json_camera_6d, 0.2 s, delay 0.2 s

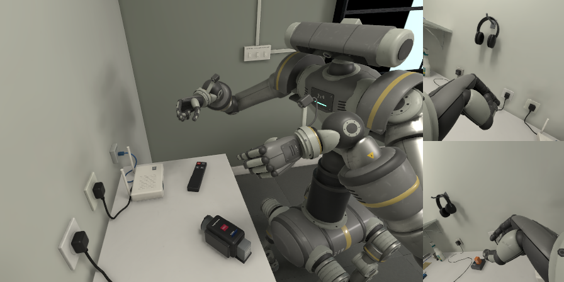R -70 -70 705, 12 73 -67, -98 -3 -21, 11, tips 13 22 104, 13 55 105, 5 36 62, -9 34 56, -18 33 50. L 63 34 489, -74 22 64, 57 -29 77, 0, tips 17 -37 68, 14 -41 105, 5 -37 63, -9 -34 56, -19 -33 50. Camera 1453, -4 -86 -51
{"right": {"position": [-0.070, -0.070, 0.705], "rotation": [0.175, -0.681, -0.711, -0.977, -0.031, -0.211], "gripper": 0.011, "thumb": [0.013, 0.022, 0.104], "index": [0.013, 0.055, 0.105], "middle": [0.005, 0.036, 0.062], "ring": [-0.009, 0.034, 0.056], "little": [-0.018, 0.033, 0.050]}, "left": {"position": [0.063, 0.034, 0.489], "rotation": [-0.354, -0.932, -0.084, 0.575, -0.287, 0.766], "gripper": 0.000, "thumb": [0.017, -0.037, 0.068], "index": [0.014, -0.041, 0.105], "middle": [0.005, -0.037, 0.063], "ring": [-0.009, -0.034, 0.056], "little": [-0.019, -0.033, 0.050]}}

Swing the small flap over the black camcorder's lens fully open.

{"right": {"position": [-0.074, 0.007, 0.711], "rotation": [0.285, -0.556, -0.781, -0.922, 0.064, -0.382], "gripper": 0.013, "thumb": [0.013, 0.021, 0.104], "index": [0.013, 0.058, 0.105], "middle": [0.005, 0.036, 0.062], "ring": [-0.009, 0.034, 0.056], "little": [-0.017, 0.033, 0.050]}, "left": {"position": [0.054, 0.078, 0.529], "rotation": [-0.429, -0.881, 0.202, 0.662, -0.154, 0.734], "gripper": 0.000, "thumb": [0.018, -0.037, 0.068], "index": [0.014, -0.041, 0.105], "middle": [0.006, -0.036, 0.063], "ring": [-0.009, -0.034, 0.055], "little": [-0.019, -0.033, 0.051]}}
